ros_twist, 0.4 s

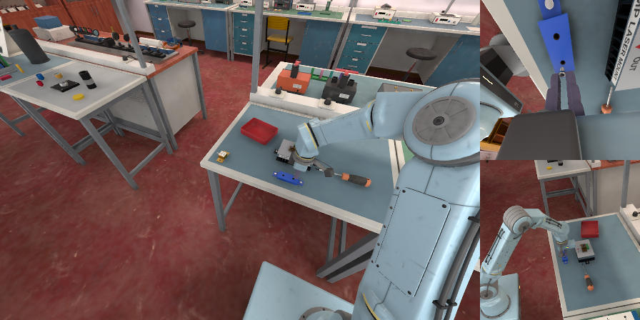R 480 200 50, 0 1 -100, 100 -1 0, 9. Camera 11 218 599, 60 28 -75, 42 -91 0

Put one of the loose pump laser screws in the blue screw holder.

twist: {linear: {x: 0.002, y: 0.002, z: -0.011}, angular: {x: 0.00, y: 0.00, z: 0.00}}
gripper: {position: 0.006}
